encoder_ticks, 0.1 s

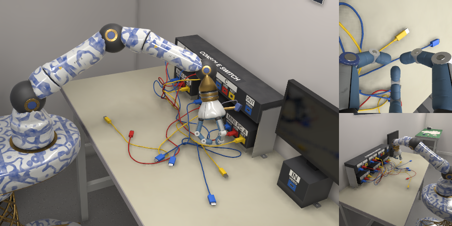R joints 0 53 -44 67 10 57 123, 593 -336 85, -2 -46 -89, -90 -39 22, 18, tips 0 -17 132, 15 8 133, -15 9 132. Torso joints 497. Base. Camera -131 -1223 909, 43 72 -53, 88 -47 7
2048,2655,1553,2808,2165,2697,3451,18,0,-17,132,15,8,133,-15,9,132,497,0,0,2048

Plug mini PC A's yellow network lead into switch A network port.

2059,2673,1556,2802,2168,2684,3450,18,0,-17,132,15,8,133,-15,9,132,497,0,0,2048
